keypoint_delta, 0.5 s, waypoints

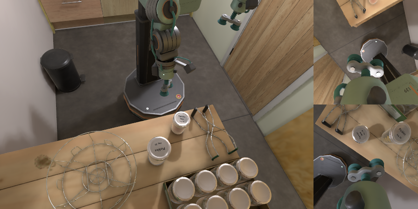R 81 550 389, 12 96 -26, -39 -20 -90, 40. L 283 399 568, -10 99 -4, -90 -7 43, 40. Camera 772, 7 86 51, 100 -8 0

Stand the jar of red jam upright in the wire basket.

R564546485487502498512495493 L500500500
